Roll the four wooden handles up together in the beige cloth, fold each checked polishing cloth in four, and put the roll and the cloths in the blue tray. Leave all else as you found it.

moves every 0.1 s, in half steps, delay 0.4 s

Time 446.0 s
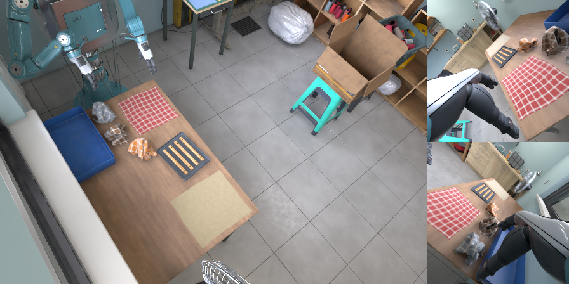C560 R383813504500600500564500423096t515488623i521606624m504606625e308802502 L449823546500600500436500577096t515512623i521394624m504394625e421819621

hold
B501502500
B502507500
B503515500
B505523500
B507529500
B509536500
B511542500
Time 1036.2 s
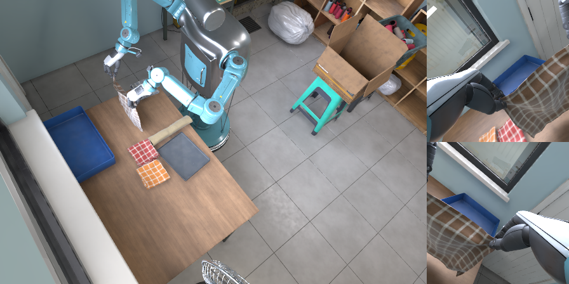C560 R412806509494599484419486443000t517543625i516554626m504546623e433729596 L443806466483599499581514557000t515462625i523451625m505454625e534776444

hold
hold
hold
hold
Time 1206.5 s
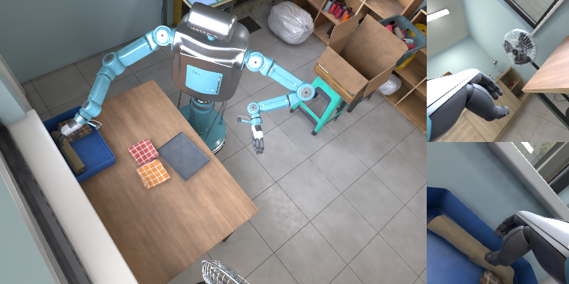C560 R361851435470593477427463443045t515517624i521577625m504577625e409810531 L604847437512577437486564575028t515475625i521432625m504432625e658793500

R534478505498498501500
R541474507t500505500i500495500m500495500
R541474509499500503500t500501500i500499500m500500501
R545478507499500503500t501506499i500495499m500498500
R549480506499498503500t500501500i500499500e492494513
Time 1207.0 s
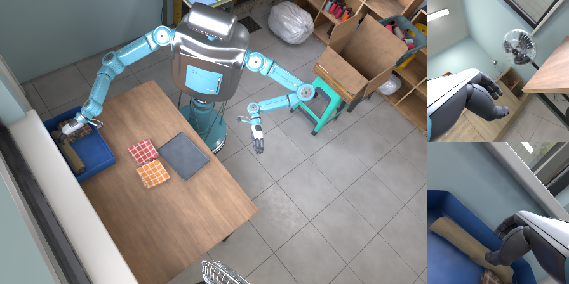C560 R365849435470593477427462443038t515520624i521573625m504574625e408809533 L604847437512577437486564575028t515475625i521432625m504432625e658793500

R553488506497498503500t500504499i500496499m500497499
R558496507497498503500t500510498i500493499m500496499
R565500509497498503500t500499500i500501500m500500501
R569500509497498503500t500496501i500504501m500501501
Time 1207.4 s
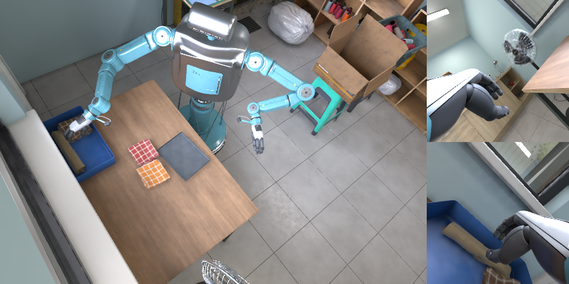C560 R375844437469592475428460443031t515524624i521569625m504571625e407809537 L604847437512577437486564575028t515475625i521432625m504432625e658793501

R575502507496500506500
R579502508496500506500
R584502508496498506500
R586500508496498506500e519522487
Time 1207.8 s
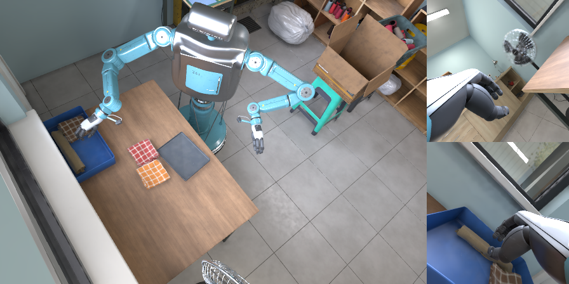C560 R388843438466590472430456443028t515526624i521568625m504570626e407811539 L604847437512577437486564575028t515475625i521432625m504432625e658793501

R588502509496500506500e524524483
R589502511494500506500e529530481
R589508513494500508500e533536480
R589510511494500508500e538538476
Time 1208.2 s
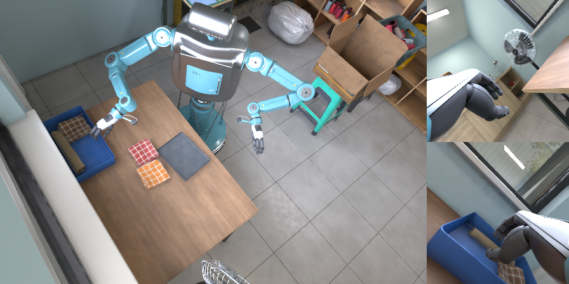C560 R406843440463587469433451444032t515523624i521570625m504570626e411817537 L604847437512577437486564575028t515475625i521432625m504432625e658793500

R589512511494500508500e542538476
R585516512494500508500e545536478
R583520513494500506500e548534481
R579520512494500506500e549532482
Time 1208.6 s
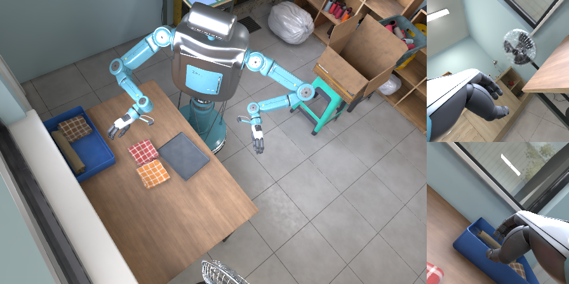C560 R425844442458583464436445447032t515523624i521570625m504570626e418824532 L604847437512577437486564575028t515475625i521432625m504432625e658793500

R572520510494500506500e551534488
R567522510494500508500e559542500
R562524512494502508500e568548512
R557524511494502508500e568546518
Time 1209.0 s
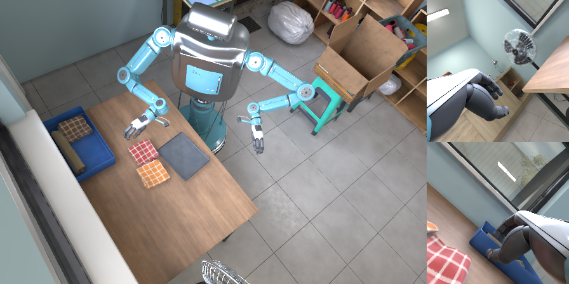C560 R443848445453579460439439449032t515523624i521570625m504570626e428831528 L604847437512577437486564575028t515475625i521432625m504432625e658793501

R551528512494502506500e564540519
R546530511494502506500e561532521
R544530510494502506500e556526520
R541532509494502506500e554522521
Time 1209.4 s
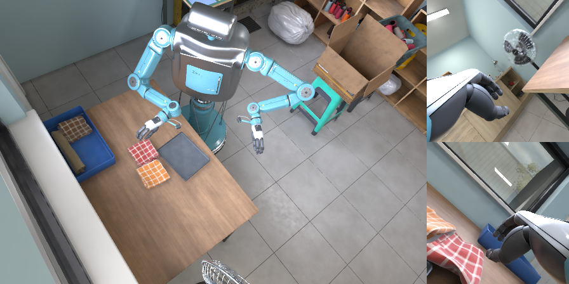C560 R456852447448574458443433453032t515523624i521570625m504570626e442841529 L604847437512577437486564575028t515475625i521432625m504432625e658793500

R539532509494502506500e552520520
R535530509496502506500e541512513
R521518505e523506505
hold
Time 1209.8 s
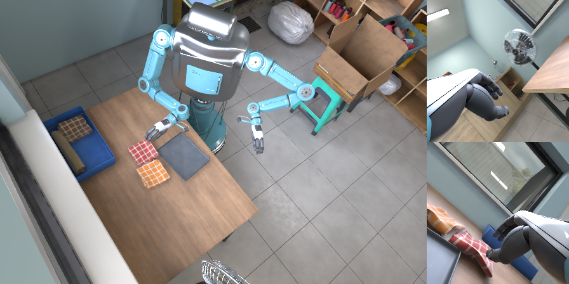C560 R466859449444570455445428457032t515523624i521570625m504570626e455847534 L604847437512577437486564575028t515475625i521432625m504432625e658793500

hold
hold
hold
R498504494t500501500i500499500m500499500
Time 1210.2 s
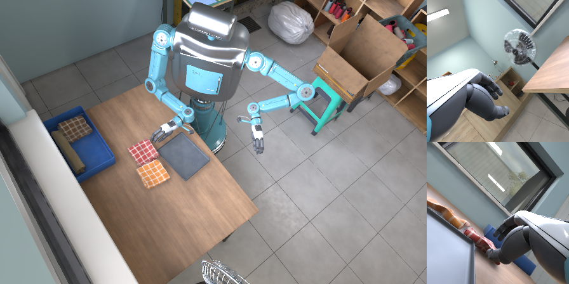C560 R470863450442567455447426459032t515523624i521570625m504570626e461849535 L604847437512577437486564575028t515475625i521432625m504432625e658793500

R494506489501502502500
R491508486501504502500
R488508485498504501500
R486508484498504501500
R483510483500504500500
R483510483
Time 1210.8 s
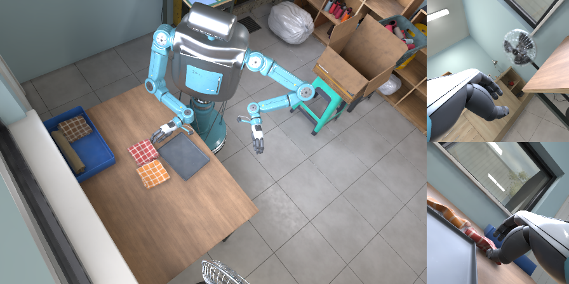C560 R469864449441567455447426459030t515524624i521569625m504570626e461848534 L604847437512577437486564575028t515475625i521432625m504432625e658793501

R481508483500502500500
R482508485
R485506486
R486504490
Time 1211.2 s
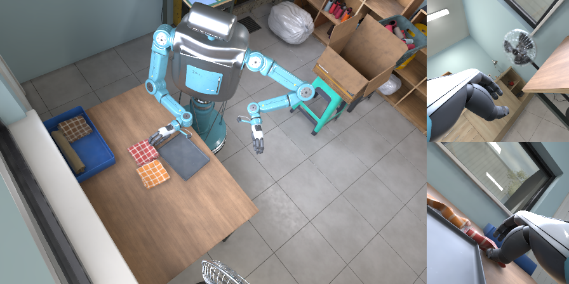C560 R466866445439567457446425461030t515524624i521569625m504569626e461848532 L604847437512577437486564575028t515475625i521432625m504432625e658793501

R488504491
hold
hold
R500500500
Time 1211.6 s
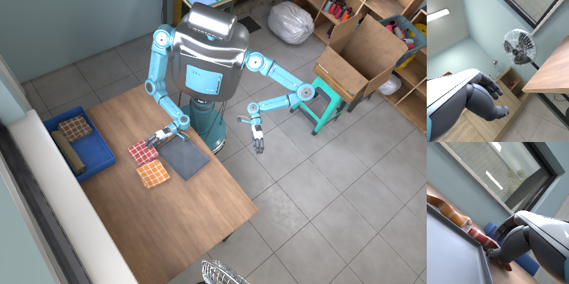C560 R462867442439566457446425462030t515524624i521569625m504569626e460847530 L604847437512577437486564575028t515475625i521432625m504432625e658793501

hold
Rt500502500i500497500m500497500
Rt500504500i500495500m500494500
Rt500504500i500495500
R499502498t500504500i500495500m500494500
R499504498t500504500i500495500m500494500
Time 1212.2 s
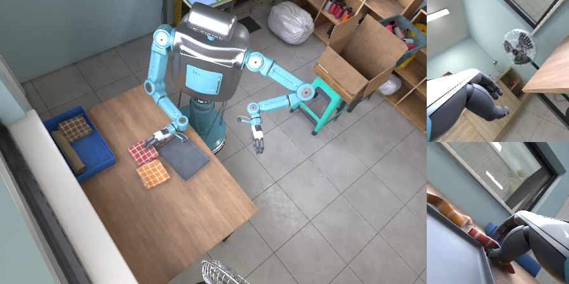C560 R461868441439567457446425462029t515525624i521569625m504569626e460847530 L604847437512577437486564575028t515475625i521432625m504432625e658793501

R500504500t500504500i500495500m500494500
Rt500504500i500494500m500494500
R500502500t499504500i500494500m500494500
R498504501t499504500i500494500m500494500
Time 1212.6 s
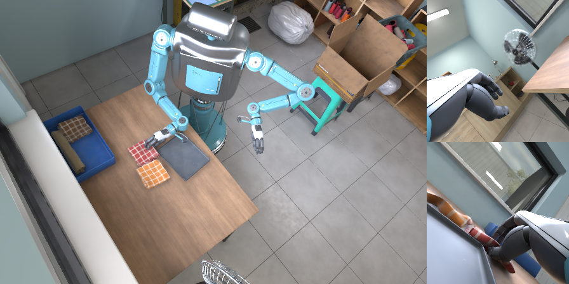C560 R461868441439566457446425462017t516529624i521562626m504561626e460847530 L604847437512577437486564575028t515475625i521432625m504432625e658793501

Rt500504500i500494499m500494499
R500502500t500504500i500494499m500494499
R499502498502502499500t500505500i500495499m500494499
R499502498t500506499i500495499
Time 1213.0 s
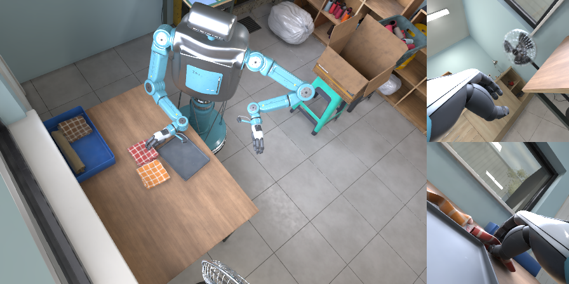C560 R461869441439567457446425462005t515534624i521555626m504554626e460847530 L604847437512577437486564575028t515475625i521432625m504432625e658793501

Rt500504499i500497499m500498499
Rt501512496i499493497m500495497
Rt502520493i498488495m501492495
Rt503525491i498485494m501490495
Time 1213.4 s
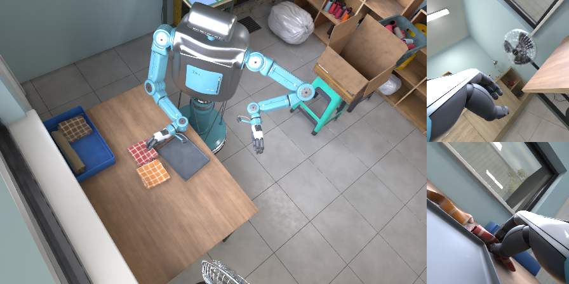C560 R461869441439567458445426462001t515535625i521552626m504550627e461847530 L604847437512577437486564575028t515475625i521432625m504432625e658793501

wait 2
Rm501489494
Rt503525490
Ri501485493
R500496500
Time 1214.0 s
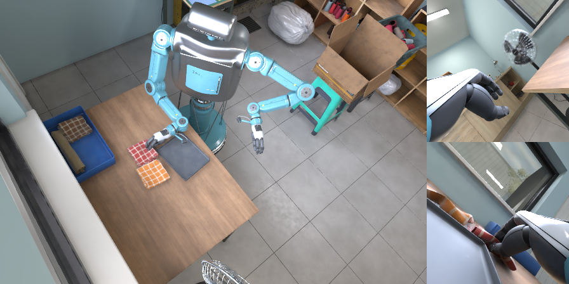C560 R461869441439567458445426462000t514536625i519550625m503551627e461847530 L604847437512577437486564575028t515475625i521432625m504432625e658793501

R497482499497498499500
R495468498i503485494
R493462498
R490460497
R490460495e484492491
R490458495e483492489
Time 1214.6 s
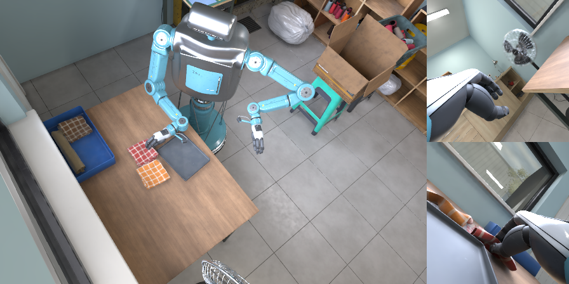C560 R461867441439567457445426462000t513536625i517551625m503551627e459847530 L604847437512577437486564575028t515475625i521432625m504432625e658793500

R487456494e484492491
R483454493e484492491
R482452492
R480450492502500499500
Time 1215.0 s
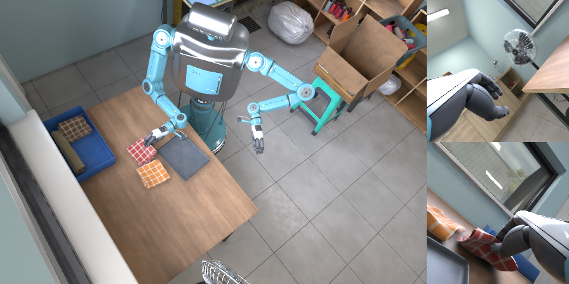C560 R459858440440567457445426462000t513536625i517550625m503551627e456845529 L604847437512577437486564575028t515475625i521432625m504432625e658793501

R476446492
R471444491501498497500
R469444490501498497500
R464446489501498497500e471482485
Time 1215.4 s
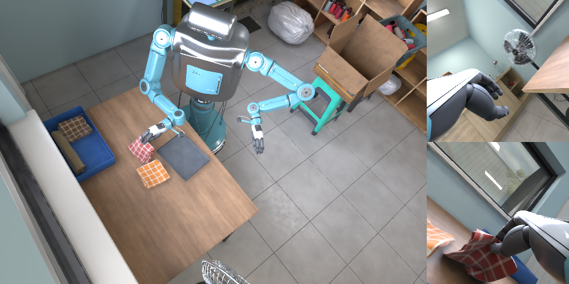C560 R455848439440567457445426462000t513536625i517550625m503551627e453844527 L604847437512577437486564575028t515475625i521432625m504432625e658793501

R459450487501498497500e469480484
R453450487501498497500
R446450485
R441452483501498497500
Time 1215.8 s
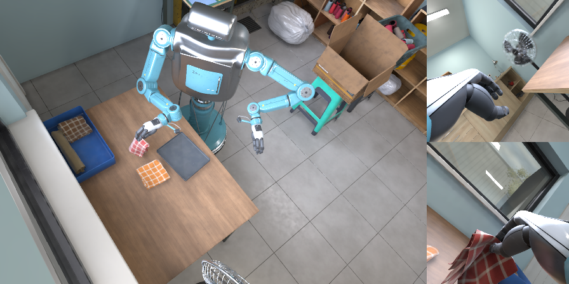C560 R449836437441569457444427460000t513536625i517550625m503551627e448841524 L604847437512577437486564575028t515475625i521432625m504432625e658793501

R438460482503498497500
R434468483
R433482484e463478503
R433492484500498500500e462480507
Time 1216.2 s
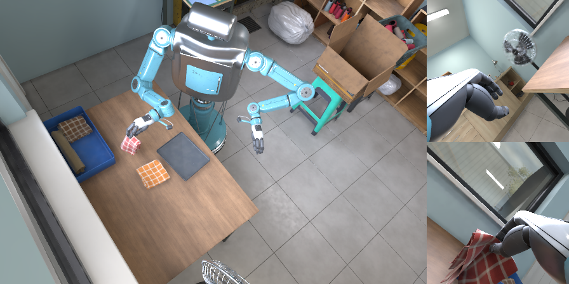C560 R437824433444571457443429458000t513536625i517550625m503551627e441836521 L604847437512577437486564575028t515475625i521432625m504432625e658793501

R433498484e465482510
R433498484
R433498484498498501500
R434498483
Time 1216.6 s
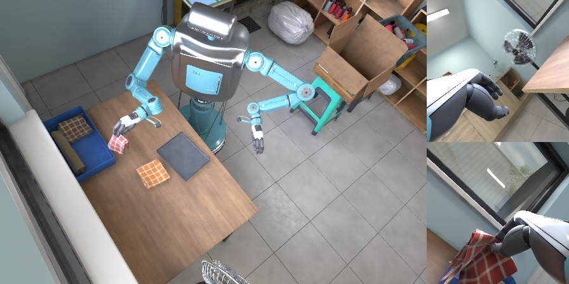C560 R422820429444572458443430457000t513536625i517550625m503551627e434832521 L604847437512577437486564575028t515475625i521432625m504432625e658793501

R437500484
R441500483499500503500
R447502483
R452504483497498503500
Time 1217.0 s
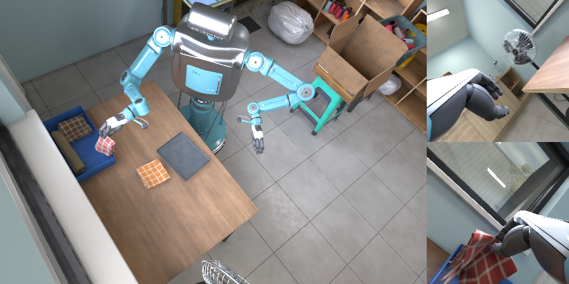C560 R410819426445571457443430457000t513536625i517550625m503551627e428828523 L604847437512577437486564575028t515475625i521432625m504432625e658793501

R452506485e484486502
R455508486e487486498
R459512485499500503500e492490496
R463512486497500503500
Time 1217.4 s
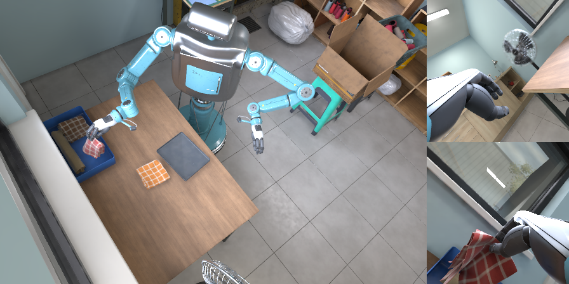C560 R397820423444570456444429457000t513536625i517550625m503551627e425826523 L604847437512577437486564575028t515475625i521432625m504432625e658793501

R465514485
R465514485497500503500
R467516486
R473514489
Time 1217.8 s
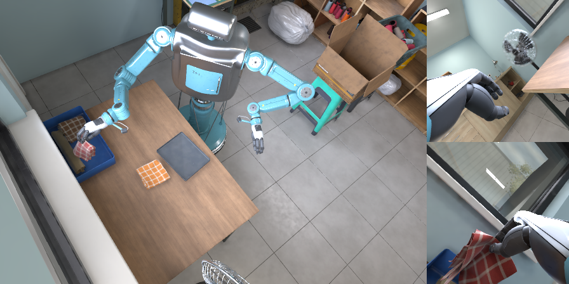C560 R388822419443569455446427458000t513536625i517550625m503551627e423823523 L604847437512577437486564575028t515475625i521432625m504432625e658793501

R483506493
hold
hold
hold
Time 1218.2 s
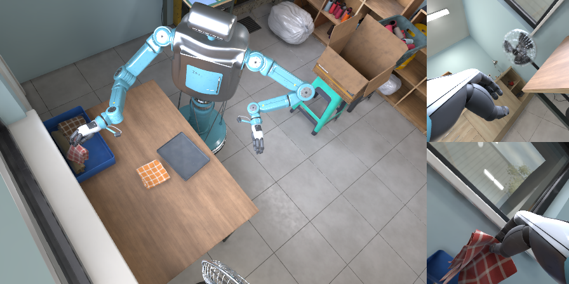C560 R380825416442567454447426459000t513536625i517550625m503551627e423822521 L604847437512577437486564575028t515475625i521432625m504432625e658793501

hold
hold
hold
hold
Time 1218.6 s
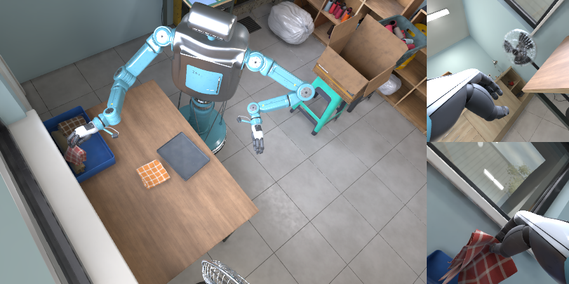C560 R379825416442567454447426459000t513536625i517550625m503551627e423822521 L604847437512577437486564575028t515475625i521432625m504432625e658793501

hold
hold
hold
R495506493
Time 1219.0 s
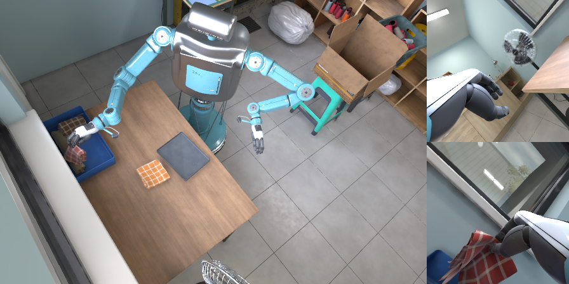C560 R379825416442567454447426459000t513536625i517550625m503551627e423822521 L604847437512577437486564575028t515475625i521432625m504432625e658793501

R492510488
R490512484
R488512485
R490516489
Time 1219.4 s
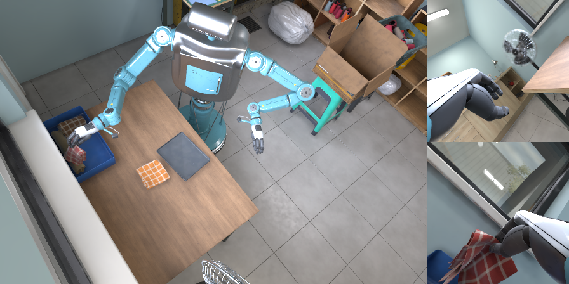C560 R379825416442567454447426459000t513536625i517550625m503551627e423822520 L604847437512577437486564575028t515475625i521432625m504432625e658793501

R492518490
R494520489
R495524491
R494528494
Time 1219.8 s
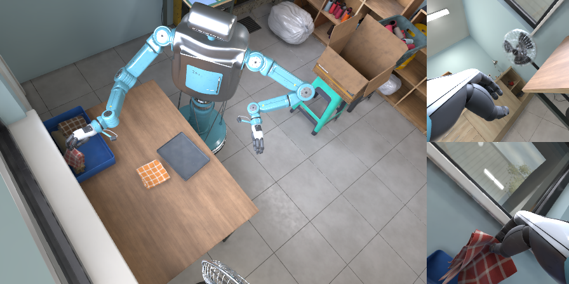C560 R376828412442567454447426459000t513536625i517550625m503551627e425821517 L604847437512577437486564575028t515475625i521432625m504432625e658793501

R495530498
R500528500
R504526505502500499500
R511522513505500496500
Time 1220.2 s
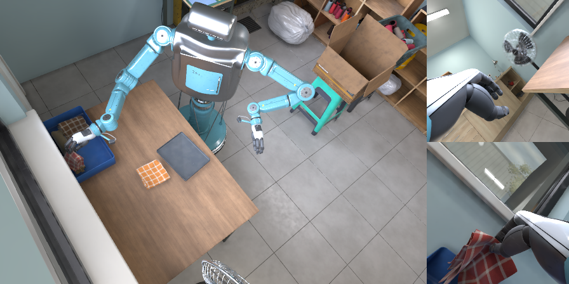C560 R375833410442567454447426459000t513536625i517550625m503551627e427822515 L604847437512577437486564575028t515475625i521432625m504432625e658793501

R517518524506500494500
R521516529506500492500
R523516528507500489500e489508527
R522514526509500488500
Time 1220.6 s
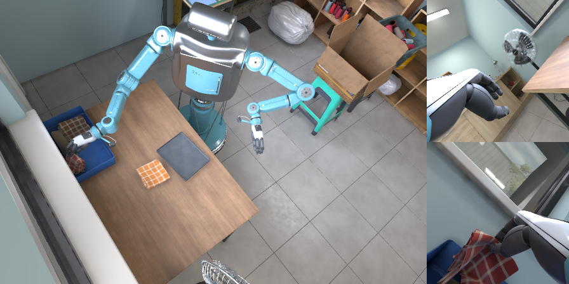C560 R375839411442568455447426458000t513536625i517550625m503551627e428823516 L604847437512577437486564575028t515475625i521432625m504432625e658793501

R522514526509500488500
R521516524510500488500
R521516522510500488500
R520516520512500487500
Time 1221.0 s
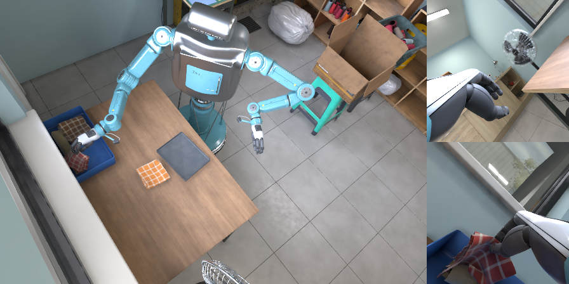C560 R380843417447574458442432455000t513535625i517550625m503551627e426826522 L604847437512577437486564575028t515475625i521432625m504432625e658793501

R519516519512500485500
R517516517512500485500
R514518516510500486500
R513516512510500488500
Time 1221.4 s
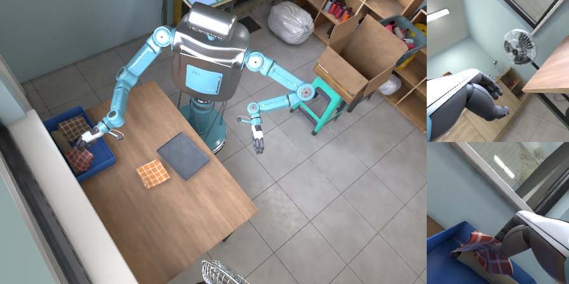C560 R385847422454581464436441450000t513535625i517550625m503551627e425827526 L604847437512577437486564575028t515475625i521432625m504432625e658793501

R512516509510500488500
R511514507510500488500
R511512507509500488500
R509512507507500489500
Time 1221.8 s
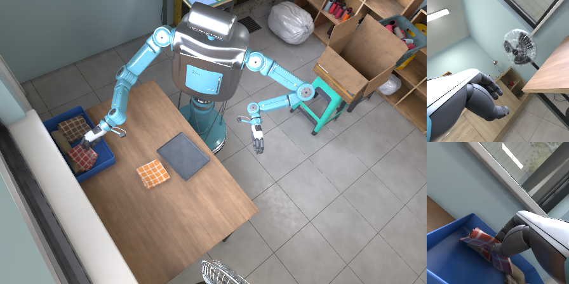C560 R389851426463588470431453446000t513535625i517550625m503551626e424827527 L604847437512577437486564575028t515475625i521432625m504432625e658793501

R506512506507500491500
R506512506507500491500
R506510504507502491500
R506510504507500491500
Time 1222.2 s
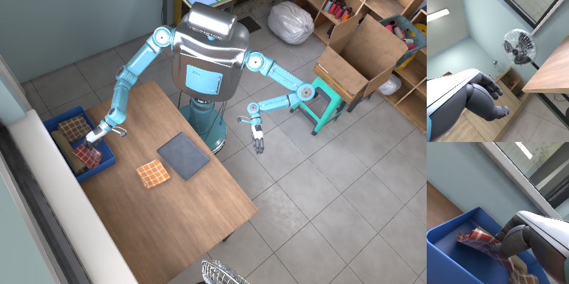C560 R391854428471593477427462443000t513535625i517550625m503551626e424827527 L604847437512577437486564575028t515475625i521432625m504432625e658793501

R505510502506500492500
R503506501
R500502500502500499500
hold
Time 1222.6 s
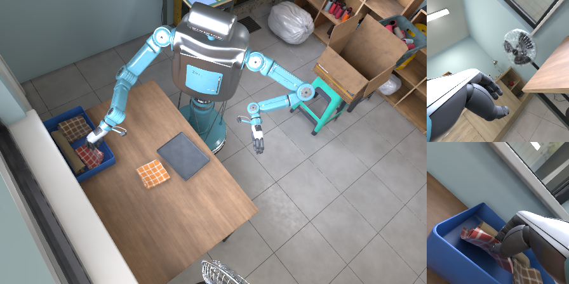C560 R393856429477596482425470441000t513535625i517550625m503551626e424827526 L604847437512577437486564575028t515475625i521432625m504432625e658793501

hold
hold
R501506502501500497500
R501512502504500494500
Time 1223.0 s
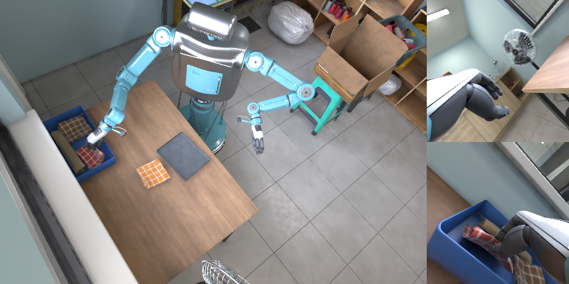C560 R394857430479597484424474441000t513535625i517550625m503551626e424827525 L604847437512577437486564575028t515475625i521432625m504432625e658793501

R503516501506500492500
R503518501507500491500
R501522502507500491500
R498522501507500489500
R497522499507500491500
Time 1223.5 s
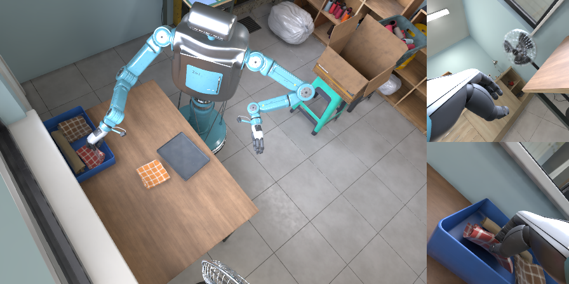C560 R394859430482597486423477440000t513535625i517550625m503551626e425826525 L604847437512577437486564575028t515475625i521432625m504432625e658793501

R497520497506500494500
R497518499504500494500
R497514499502500495500
R497510499
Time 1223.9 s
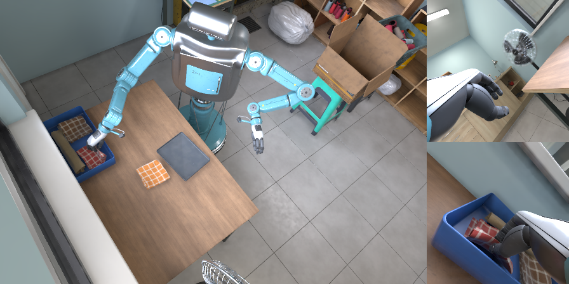C560 R394864431489599491422486439000t513535625i517550625m503550626e426826523 L604847437512577437486564575028t515475625i521432625m504432625e658793501

R500504500502500499500
hold
hold
R500502500
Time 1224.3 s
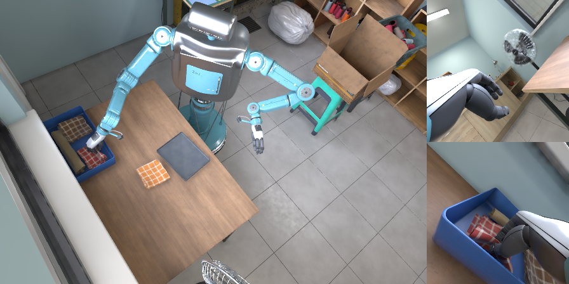C560 R394867430493600494422491439000t513535625i517550625m503550626e426825521 L604847437512577437486564575028t515475625i521432625m504432625e658793501

Rt504525491i503486494
R498502501501500497500t503516494i503493497m501497497
R498500501503500497500t501502498i502509500m501509499
R497498499504500494500t500492499i500516501m501516500
R499500498504500494500t500489500i500519501m500515500
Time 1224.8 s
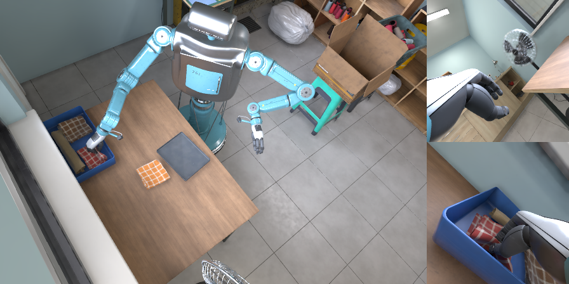C560 R394867430493600495422491439000t514535625i517550625m503550626e426825521 L604847437512577437486564575028t515475625i521432625m504432625e658793501

R499500498504500494500i500512500
Rt500496500i499504499
R500500500501500497500m500501500
Ri500499500
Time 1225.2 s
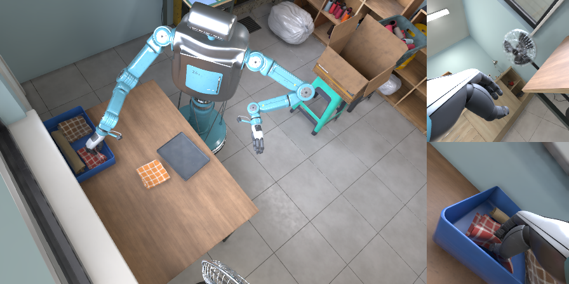C560 R394867430496600497421495438013t515533624i522560626m504562626e426824519 L604847437512577437486564575028t515475625i521432625m504432625e658793501

hold
hold
R500494500502500499500
R501488502505500496500
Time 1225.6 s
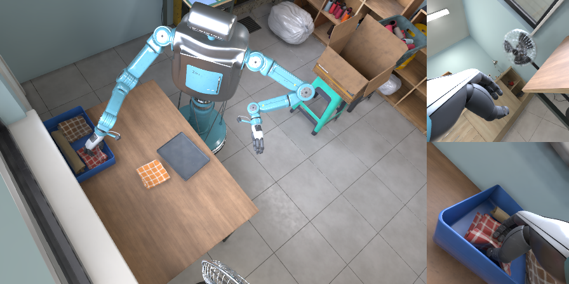C560 R394868430499600499421498438027t515526624i521568625m504568625e426823518 L604847437512577437486564575028t515475625i521432625m504432625e658793501

R503482503505502496500
R503478503505502496500
R501476502505500496500
R501474502
R500474500501500497500
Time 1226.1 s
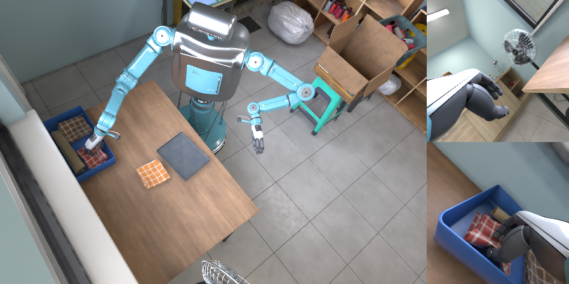C560 R394866431501600501421501439027t515526624i521567625m504568625e426822517 L604847437512577437486564575028t515475625i521432625m504432625e658793501

R500476500e489488500
R500480500
R501486502
R500490500
